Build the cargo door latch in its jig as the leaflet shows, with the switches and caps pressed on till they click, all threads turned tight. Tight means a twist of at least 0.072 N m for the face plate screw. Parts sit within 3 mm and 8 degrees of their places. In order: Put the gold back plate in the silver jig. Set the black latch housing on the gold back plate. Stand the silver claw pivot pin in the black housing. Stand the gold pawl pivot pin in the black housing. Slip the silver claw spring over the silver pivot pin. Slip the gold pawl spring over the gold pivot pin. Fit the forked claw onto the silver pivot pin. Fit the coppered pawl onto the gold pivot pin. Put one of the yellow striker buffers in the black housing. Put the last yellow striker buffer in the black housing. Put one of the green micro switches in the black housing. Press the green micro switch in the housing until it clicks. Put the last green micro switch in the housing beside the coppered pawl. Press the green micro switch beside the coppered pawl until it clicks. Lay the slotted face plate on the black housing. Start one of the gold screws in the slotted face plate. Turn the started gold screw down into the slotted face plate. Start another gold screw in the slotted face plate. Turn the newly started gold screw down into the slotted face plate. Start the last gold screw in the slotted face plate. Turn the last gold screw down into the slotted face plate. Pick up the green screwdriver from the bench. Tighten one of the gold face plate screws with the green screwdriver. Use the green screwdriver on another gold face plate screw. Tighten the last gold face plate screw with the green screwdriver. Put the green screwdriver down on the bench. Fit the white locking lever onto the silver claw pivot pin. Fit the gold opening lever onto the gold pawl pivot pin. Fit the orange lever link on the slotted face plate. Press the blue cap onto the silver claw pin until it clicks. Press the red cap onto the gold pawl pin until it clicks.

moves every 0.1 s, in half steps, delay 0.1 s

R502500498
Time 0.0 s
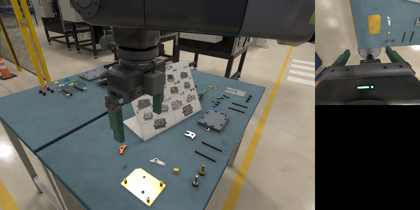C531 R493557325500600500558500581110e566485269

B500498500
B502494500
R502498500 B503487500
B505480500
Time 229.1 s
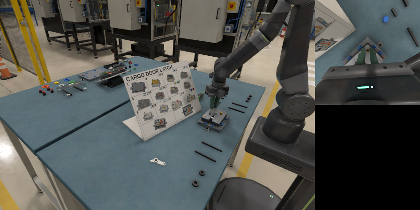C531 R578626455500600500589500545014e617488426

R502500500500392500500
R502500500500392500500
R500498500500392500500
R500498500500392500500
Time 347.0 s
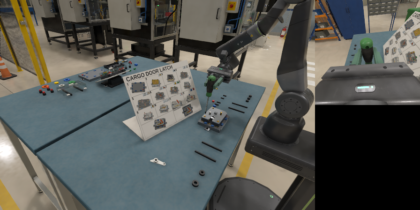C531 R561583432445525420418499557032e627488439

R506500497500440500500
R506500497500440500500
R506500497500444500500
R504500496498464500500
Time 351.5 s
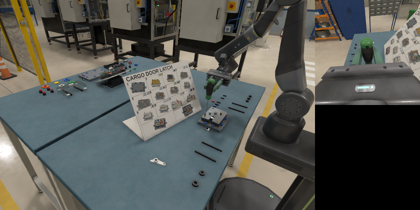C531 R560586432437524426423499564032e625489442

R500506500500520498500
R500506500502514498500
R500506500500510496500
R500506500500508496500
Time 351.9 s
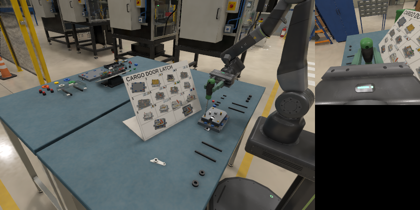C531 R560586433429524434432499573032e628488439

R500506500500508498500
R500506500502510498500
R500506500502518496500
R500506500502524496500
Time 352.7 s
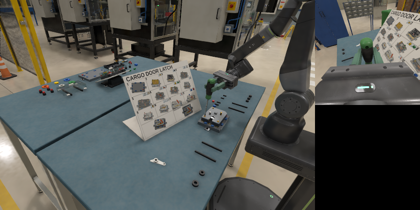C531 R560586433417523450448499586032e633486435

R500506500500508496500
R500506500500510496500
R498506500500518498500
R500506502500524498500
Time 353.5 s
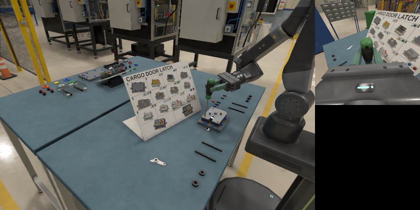C531 R559586434406524476476499597032e640484427

R500504502500528498500
R500504502498526498500
R500504502498516498500
hold
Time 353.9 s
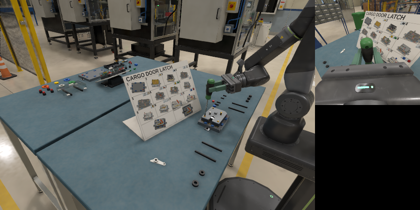C531 R559586434403524493492499600032e642483423

hold
hold
R500502498500494498500
R500498498500488498500
R500496500
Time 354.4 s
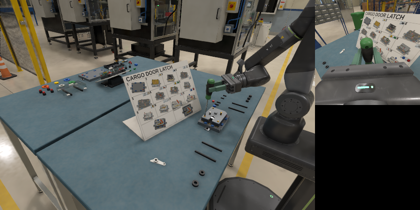C531 R559586434404524490489499599032e642483423

R500492500500498500500
R500486500
R500482500
R500482500
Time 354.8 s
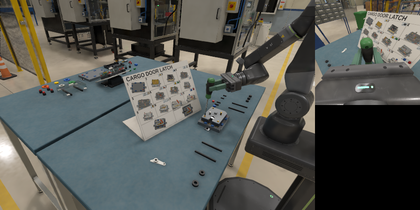C531 R559585435404525488487499599032e645483421

R500488500
R500494500
hold
hold
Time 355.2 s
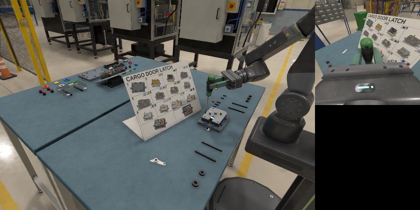C531 R559582434404525488487499599032e649483417

hold
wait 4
R500510500
R500520500
R500520502
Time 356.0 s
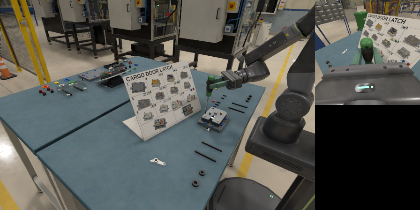C531 R559584434404525488487499599032e645483420

R500512502
R500510500
R500510498
hold
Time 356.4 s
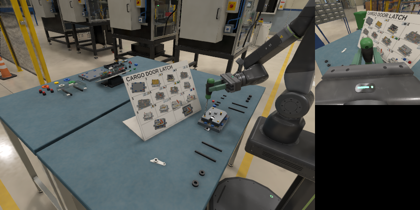C531 R559586435404524488487500599032e641483424

hold
hold
R500506500500508498500
R502508502500516498500
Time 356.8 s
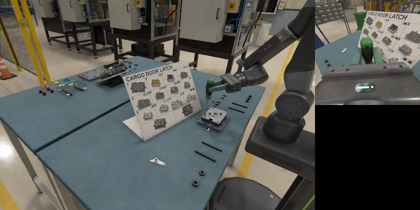C531 R559586435404524489488500599032e642483424

R502508502500520498500
R500508502498522498500
R500508502498522498500
R500508502498522496500
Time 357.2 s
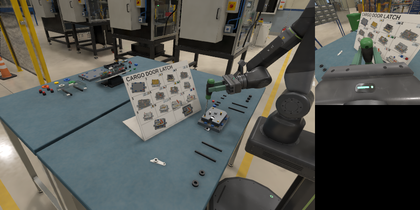C531 R559586435403523503503499600032e642483423

R500506502498522496500
R500506502498522498500
R502506502498522498500
R502506502498520498500
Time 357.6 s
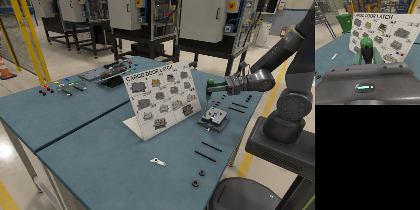C531 R559586435404523518518499598032e642483422

R502508502498514498500
hold
hold
hold
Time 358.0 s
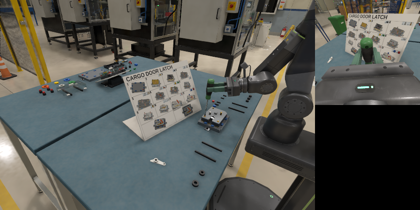C531 R559586436406523524525499597032e640483422

R498504500498494498500
R496500502498490498500
R498498502498492498500
R500494502
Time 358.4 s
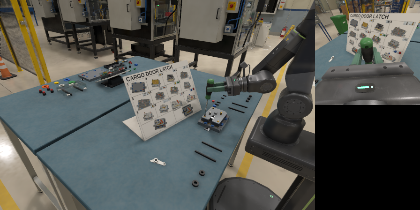C531 R559586436405524520521500598032e642483421

R500486500
R500480500
R502482500
R502486500
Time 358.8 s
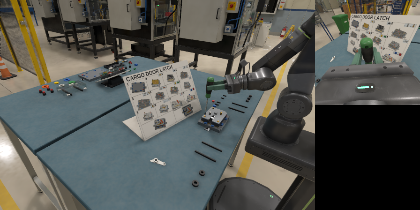C531 R559584436405524519519500598032e648483417

hold
hold
R498500502
hold
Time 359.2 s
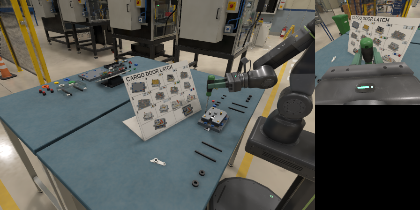C531 R559582436405525519519500598032e652483414

hold
hold
R503488494500488500500
R505478491500474500500
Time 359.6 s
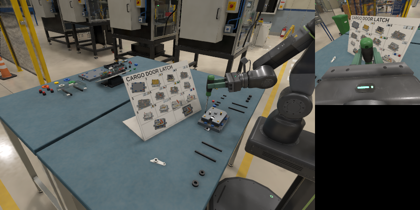C531 R559581435404524515516500599032e654483412

R509484489502458500500
R512496487502446500500
R514502483500440500500
R516502482498438498500
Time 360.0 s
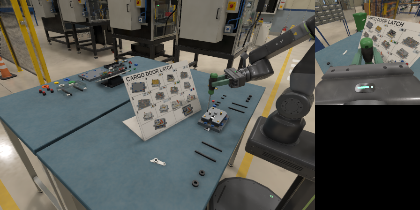C531 R562579432405524479478499598032e652483414

R518502482498438498500
R518502482500436500500
R518500482500436502500
R518500482500436502500
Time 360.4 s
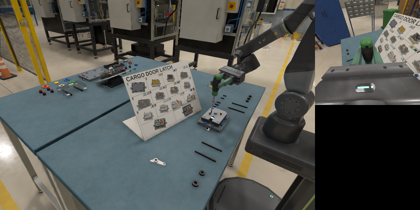C531 R566580429426525438436500577032e640484427

R518500482500438502500
R520500482498438502500
R520500482498436500500
R520500484500436500500
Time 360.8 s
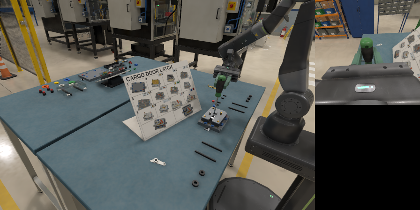C531 R570580426457525413410500544032e630486435

R522500484500438502500
R522500484498438502500
R522502486498440500500
R519506488500446500500
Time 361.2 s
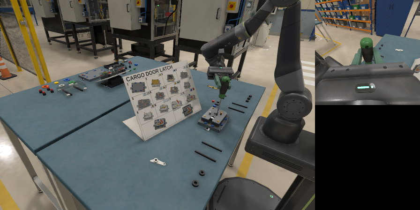C531 R575580423507524403400500492032e614492440

R515514492500460500500
R511518495500474500500
R508512497500486500500
R504504498
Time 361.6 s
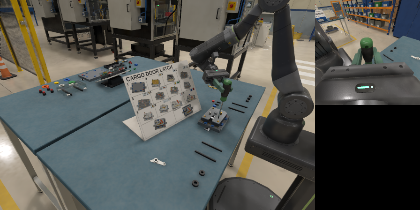C531 R577583422528524407404500471032e607495439

hold
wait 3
R504498498
hold
hold
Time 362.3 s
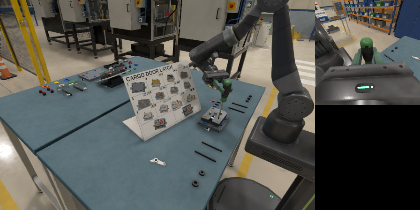C531 R578583422529524407405500470032e606495439

hold
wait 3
R502504498
R500510496
R500510496
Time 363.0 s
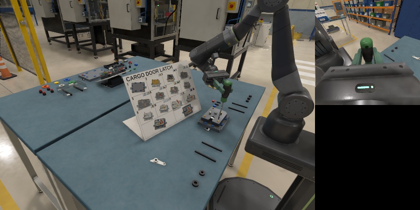C531 R578584421529524407404500470032e605495440

R502510498
R502508500
R502506500
R502504498
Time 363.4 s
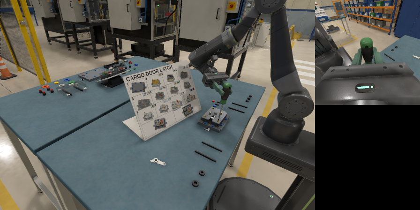C531 R578586421529524407405500470032e604496440

hold
hold
R500504500500512500500
R500506500500524500500
R500506500500528500500
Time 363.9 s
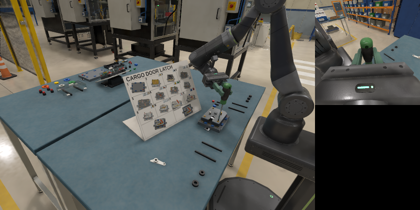C531 R577586421523524406403500476031e606495441

R498506498502528500500
R496506498502528498500
R496506500502526498500
R498506500502520498500
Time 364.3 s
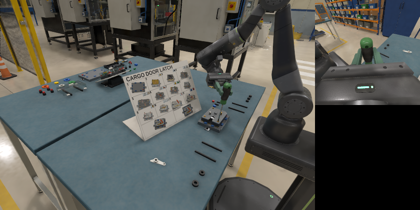C531 R577586421503523403400499496031e611493443

R500506500502514498500
R498506498502510498500
R498506498502510498500
R500506498502510498500
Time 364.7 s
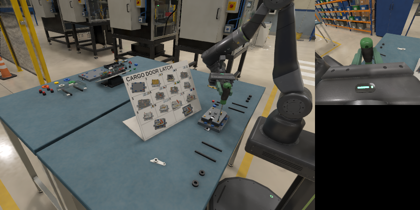C531 R576586421494523403400499506031e614492442

R500506500502510498500
R498506500502510498500
R498506500502510498500
R500506498502510498500
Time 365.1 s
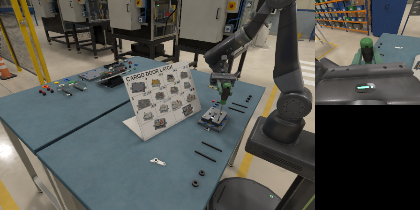C531 R576586421489523403401499511031e615492443

R500506498502512498500
R500506500502512498500
R498506500502512498500
R498506500502518498500
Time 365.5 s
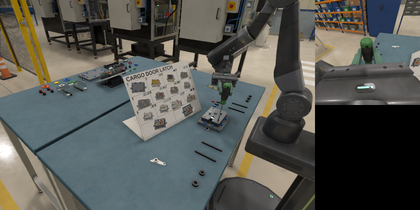C531 R576586421481523405402499520031e618491442

R498506500502524498500
R498506500502520498500
R498506500502514496500
R498506500502510496500
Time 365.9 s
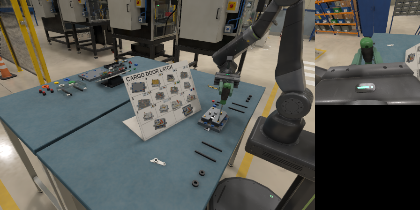C531 R576586421468523408405499532031e622490441

R500506500502510498500
R500506500502512498500
R498506500502512498500
R500500500500496500500
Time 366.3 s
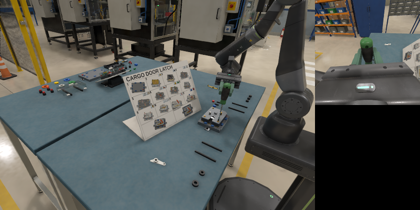C531 R576586421463523410407499538031e623489441

hold
hold
hold
hold
